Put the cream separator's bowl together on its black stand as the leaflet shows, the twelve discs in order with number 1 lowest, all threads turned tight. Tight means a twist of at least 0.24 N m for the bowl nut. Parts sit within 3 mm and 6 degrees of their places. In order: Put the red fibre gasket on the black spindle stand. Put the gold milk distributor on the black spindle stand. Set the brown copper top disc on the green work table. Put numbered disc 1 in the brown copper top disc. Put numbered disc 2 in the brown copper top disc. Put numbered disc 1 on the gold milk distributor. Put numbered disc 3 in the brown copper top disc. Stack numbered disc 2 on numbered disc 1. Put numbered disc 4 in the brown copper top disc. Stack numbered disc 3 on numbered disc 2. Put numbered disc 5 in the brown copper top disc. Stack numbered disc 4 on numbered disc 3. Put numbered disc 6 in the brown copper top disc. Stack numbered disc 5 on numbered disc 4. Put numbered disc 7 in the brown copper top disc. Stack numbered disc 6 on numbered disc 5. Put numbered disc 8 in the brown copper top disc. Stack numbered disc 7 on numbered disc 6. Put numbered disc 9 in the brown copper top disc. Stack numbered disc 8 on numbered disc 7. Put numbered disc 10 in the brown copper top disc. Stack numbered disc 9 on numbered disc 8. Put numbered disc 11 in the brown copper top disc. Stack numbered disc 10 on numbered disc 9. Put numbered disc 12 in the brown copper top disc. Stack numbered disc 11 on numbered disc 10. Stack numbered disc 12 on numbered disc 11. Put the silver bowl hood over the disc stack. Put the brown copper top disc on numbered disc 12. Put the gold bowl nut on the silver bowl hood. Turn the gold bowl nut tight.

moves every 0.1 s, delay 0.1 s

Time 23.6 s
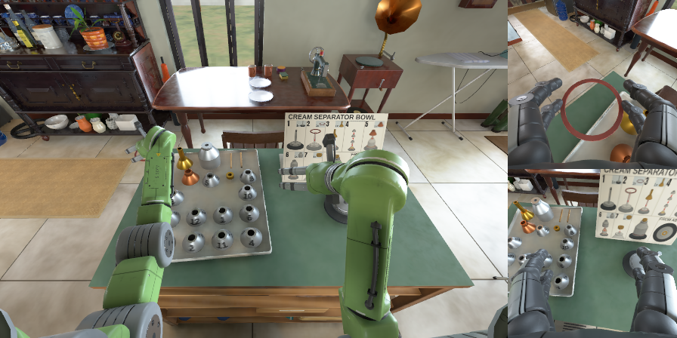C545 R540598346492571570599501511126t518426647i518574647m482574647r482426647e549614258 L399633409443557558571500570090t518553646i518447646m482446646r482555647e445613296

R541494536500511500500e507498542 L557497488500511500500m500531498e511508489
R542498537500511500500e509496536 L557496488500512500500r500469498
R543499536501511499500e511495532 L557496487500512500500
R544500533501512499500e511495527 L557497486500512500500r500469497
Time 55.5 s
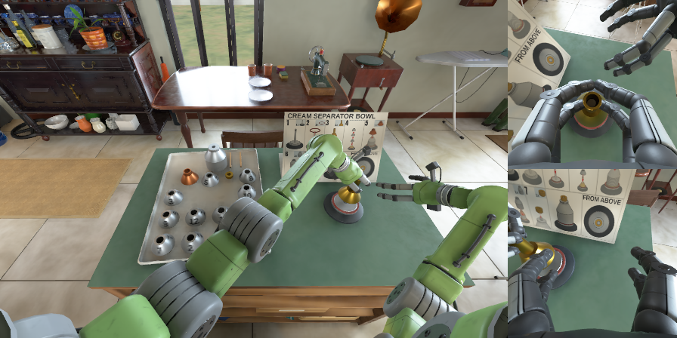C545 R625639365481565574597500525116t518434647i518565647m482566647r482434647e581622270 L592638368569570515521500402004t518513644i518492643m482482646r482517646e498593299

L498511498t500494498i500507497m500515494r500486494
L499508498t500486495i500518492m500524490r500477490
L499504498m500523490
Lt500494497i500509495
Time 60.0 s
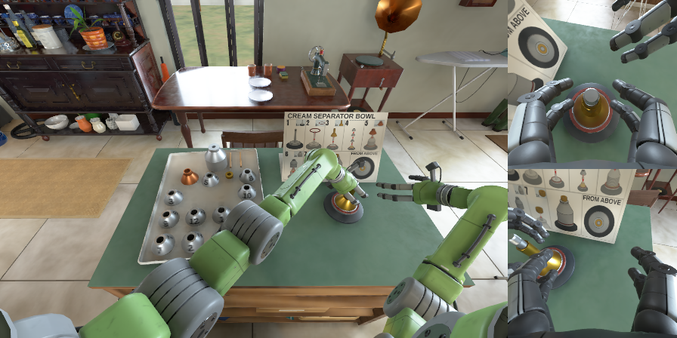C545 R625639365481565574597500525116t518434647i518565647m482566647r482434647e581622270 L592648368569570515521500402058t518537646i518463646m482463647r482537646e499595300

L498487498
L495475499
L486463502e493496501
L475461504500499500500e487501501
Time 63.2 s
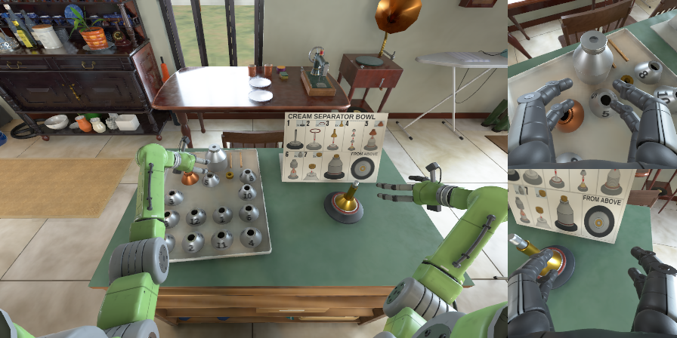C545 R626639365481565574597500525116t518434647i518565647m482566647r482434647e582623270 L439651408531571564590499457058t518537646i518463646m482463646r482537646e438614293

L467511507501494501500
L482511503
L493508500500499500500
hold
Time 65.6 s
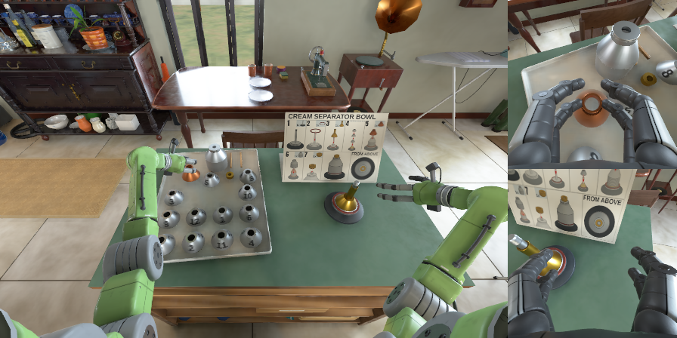C545 R626639365481565574597500525116t518434647i518565647m482566647r482434647e582623270 L436650407527570566593500462022t518519647i518481647m482478648r482523648e438615291

L552488483
L555496482500500500500m500508498r500492498
L555497482m500508497
L555498482r500492497
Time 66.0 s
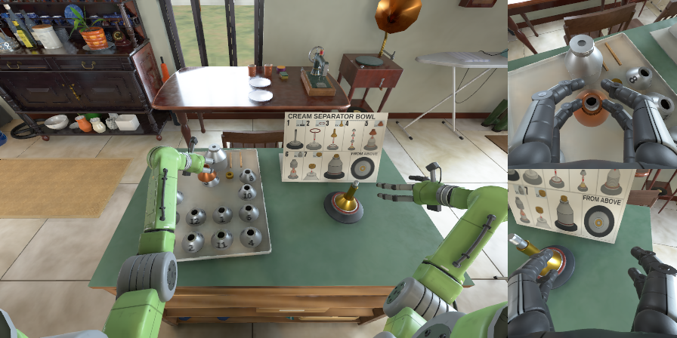C545 R625639365481565574597500525116t518434647i518565647m482566647r482434647e582623270 L457647400526571566593501463022t518519647i518481647m482478648r482522648e447619284

L555498482m500509497r500491497
L555498482500500500500
L555497482m500510497r500490497
L555497481500499499500
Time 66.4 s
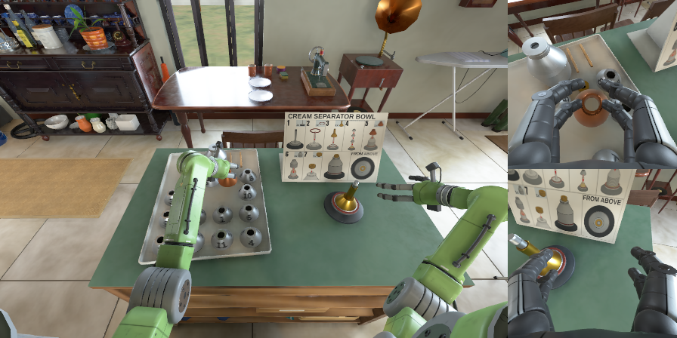C545 R625639365481565574597500525116t518434647i518565647m482566647r482434647e582623270 L480646393525571566593501463022t518519647i518481647m482478647r482522647e455621277

L554497482m500511496r500489496
L554498481
L554497482m500512496r500489496
L554497481500500500500r500488496
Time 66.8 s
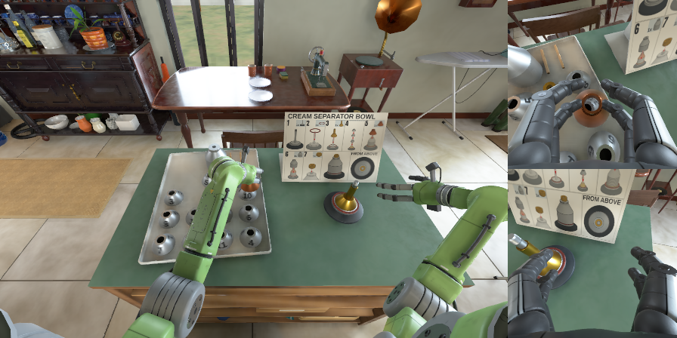C545 R625639365481565574597500525116t518434647i518565647m482566647r482434647e582623270 L503645386525570567593500464022t518519647i518481647m482478647r482522647e462621274

L554497482m500513496
L554497482
L554498482m500514496r500487496
L550501482
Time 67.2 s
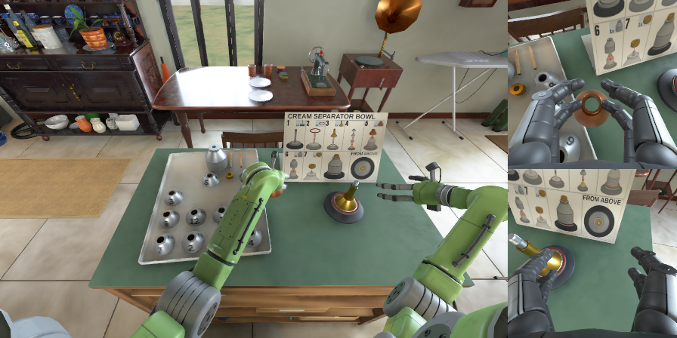C545 R625639365481565574597500525116t518434647i518565647m482566647r482434647e582623270 L526645379525571567594501465022t518519647i518481647m482478647r482522647e470619274

L545506484500499499500m500515495
L534517487r500486496
L524525491m500516495
L512528495r500485496
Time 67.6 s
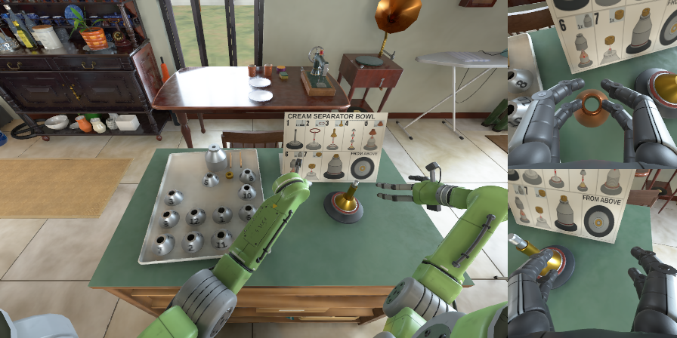C545 R625639365481565574597500525116t518434647i518565647m482566647r482434647e581623270 L542653374524571567594500466022t518519647i518481647m482478647r482522647e476619274

L504524497
L500513498m500516495
Lm500517495r500484495
L499499499
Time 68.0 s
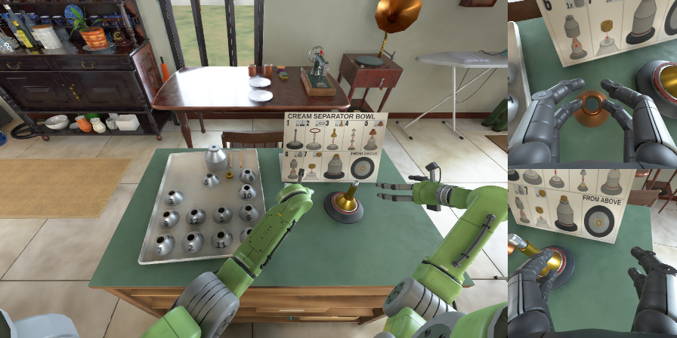C545 R625639365481565574597500525116t518434647i518565647m482566647r482434647e581623270 L542658373524570567594500466022t518519647i518481647m482479647r482522647e477621273

Lm500517494r500483495
R499499499 Lm500518494
Lr500482494
hold
Lm500519493
Lr500481494
Lr500481493
hold
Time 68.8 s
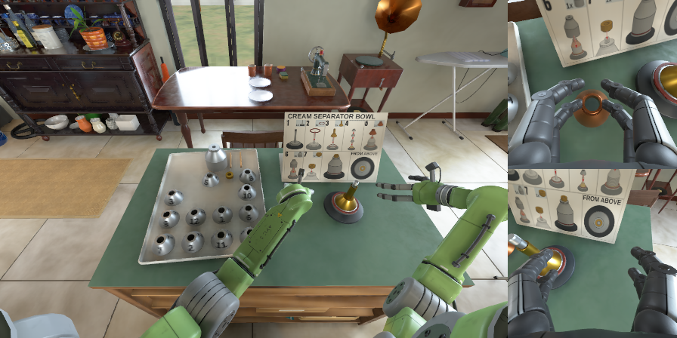C545 R625639365481565574597500525116t518434647i518565647m482566647r482434647e581623270 L542658373524570567594500466022t518519647i518481647m482479647r482521647e477621273

L498499499m500520493r500480493
Lm500520492
hold
Lm500521492r500479492
hold
L499501499
L499504498
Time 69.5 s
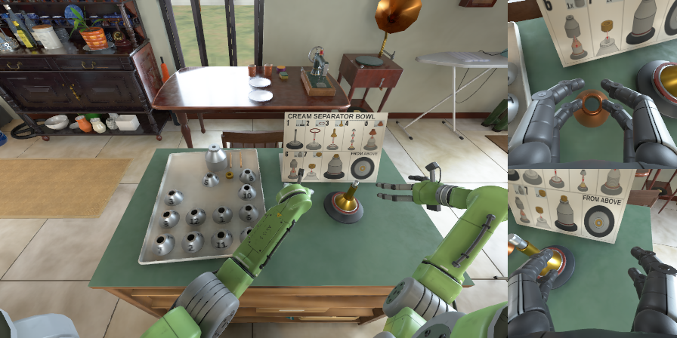C545 R625639365481565574597500525116t518434647i518565647m482566647r482434647e581623270 L542658374524570567594500466022t518519647i518481647m482479647r482521647e477621273

L500507498m500522491r500478492
L500508498
L499507499r500478491
Lr500477491
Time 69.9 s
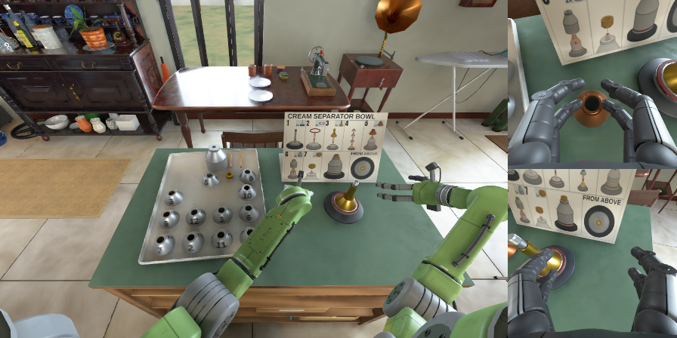C545 R625639365481565574597500525116t518434647i518565647m482566647r482434647e581623270 L542661373524570567594500466022t518519647i518481647m482479647r482521647e476622273

Lm500523491
Lr500477491
Lm500523490
Lt500506500i500494500m500518492r500482492
Lt500511500i500489500m500511493r500489493
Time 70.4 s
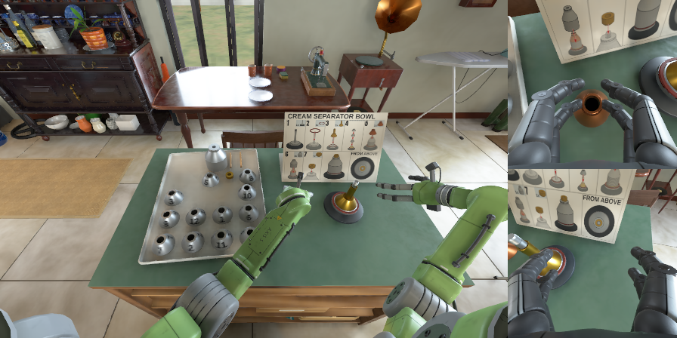C545 R625639365481565574597500525116t518434647i518565647m482566647r482434647e581623270 L542662373524570567594500466025t518521647i518480647m482479647r482521647e476622273

Lt500511500i500488500m500508494r500492494
Li500492500m500507495r500494495
Lm500505496r500496497
Lm500503498r500498499
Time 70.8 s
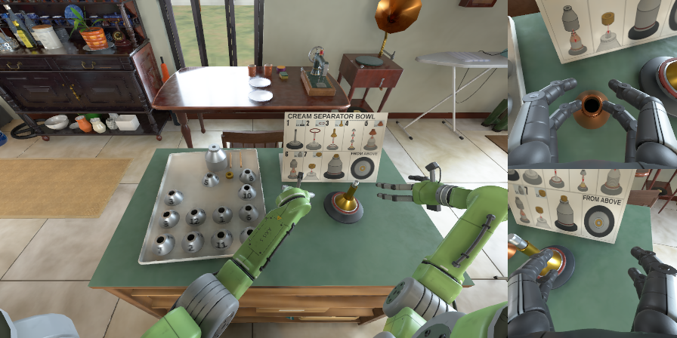C545 R625639365481565574597500525116t518434647i518565647m482566647r482434647e581623270 L542662373524570567594500466047t518531647i518468647m482478643r482522643e476622273

Lm500502499r500499500
Lm500500501r500501501
L499495499m500498501r500502501
L499489499m500497502r500503502
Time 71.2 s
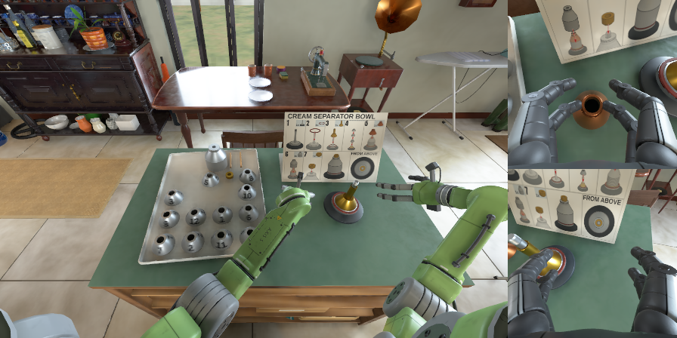C545 R625639365481565574597500525116t518434647i518565647m482566647r482434647e581623270 L542661373524570567594500466047t518532647i518468647m482476644r482524644e476622273

L499485499m500494502r500506502
L499484499m500493502r500507502
L499487499
L499493499
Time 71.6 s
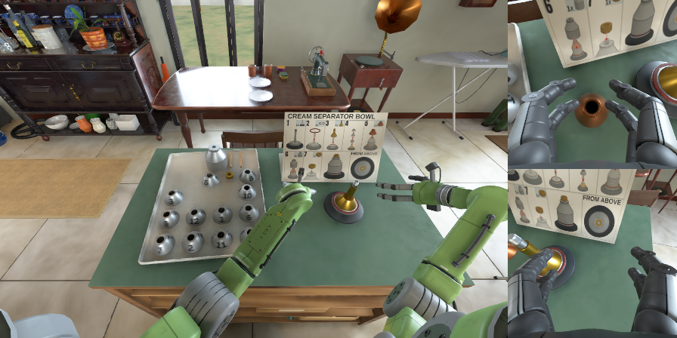C545 R625639365481565574597500525116t518434647i518565647m482566647r482434647e581623270 L542655373525570567594500466047t518532647i518468647m482470646r482530646e477621273

hold
Lm500499500r500501500
hold
L494499498499501500500t500495500i500505500m500504500r500495500
L485499497498503500500
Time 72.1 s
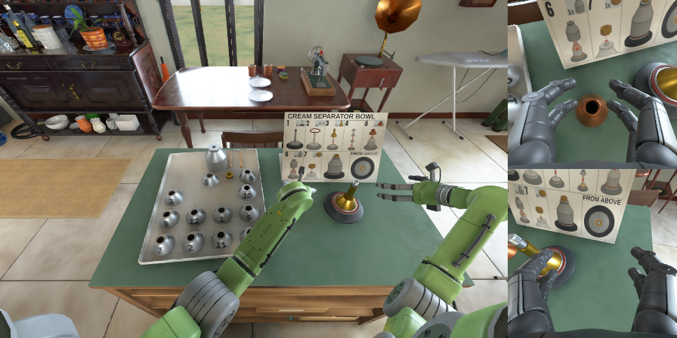C545 R625639365481565574597500525116t518434647i518565647m482566647r482434647e581623270 L542655373525571566594500465046t518531647i518469647m482469646r482531647e476621273

L470499495496505500500t500495500i500505500m500504500r500495500
L456500494494508500500t500495500i500505500m500504500r500495500
L447500493493509499500i500505500m500504500r500496500e472506491
L444500492493510499500t500498500i500502500m500502500e473505491
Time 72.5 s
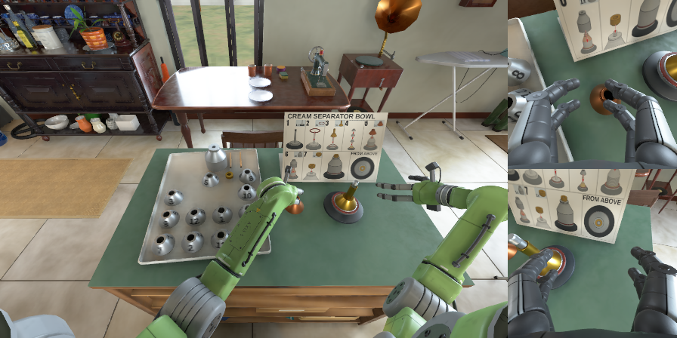C545 R625639365481565574597500525116t518434647i518565647m482566647r482434647e581623270 L526655371531575558590497456032t518524647i518475647m482475646r482524647e467622270

L443500492492510500500t500493498i500510497m500509498r500490497e476503495
L443500493492511500500t500499500i500501500m500501500r500499500
L443501492492511500500m500500501
L443501492492510500500t500503501
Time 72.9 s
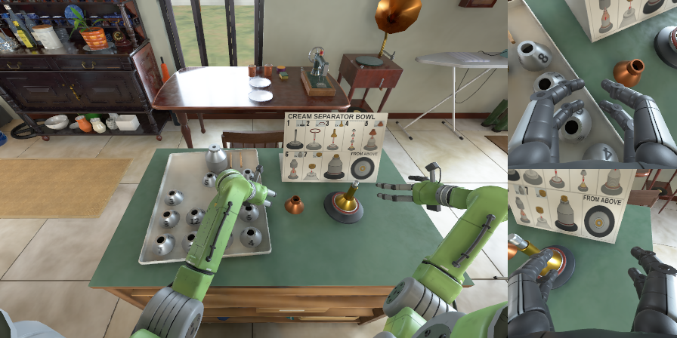C545 R625639365481565574597500525116t518434647i518565647m482566647r482434647e582623271 L504656368539580545582491444026t518521646i518479646m482478646r482521646e458623267

L442500492491510500500
L442501492491510500500
L443501493491511500500r500501500
L446501493491511500500
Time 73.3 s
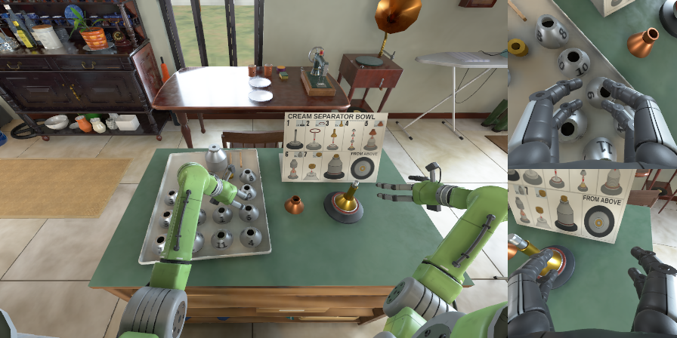C545 R625639365481565574597500525116t518434647i518565647m482566647r482434647e582623271 L481656365545584529573484434029t518523647i518477647m482477647r482522646e451620271

L456504494493509500500
L471510496
L485512497
L495506498499500500500
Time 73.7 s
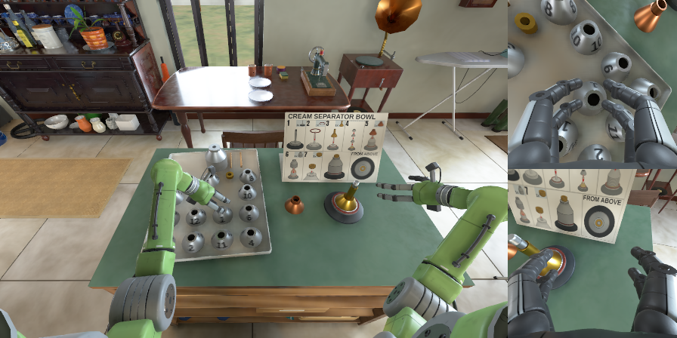C545 R625639365481565574597500525116t518434647i518565647m482566647r482434647e582623270 L469660363547586521568479430029t518523647i518477647m482477647r482523646e447618274

hold
hold
hold
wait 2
L499506503t500497500i500503500m500503500r500497500
